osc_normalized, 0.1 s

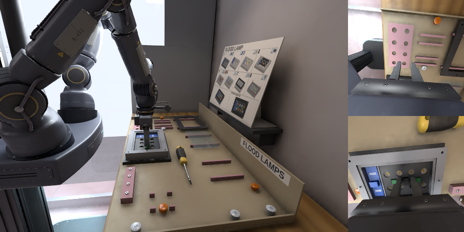R 366 -6 46, 1 0 -100, 0 -100 0, 25. L 367 253 119, 0 0 -100, 100 0 0, 26. Base. Camera 369 -672 365, 15 94 -30, 99 -15 2

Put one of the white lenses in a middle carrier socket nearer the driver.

[0.002, -0.005, 0.029, 0.000, 0.000, 0.000, 0.54, 0.000, 0.000, 0.000, 0.000, 0.000, 0.000, 0.52, 0.000, 0.000, 0.000]
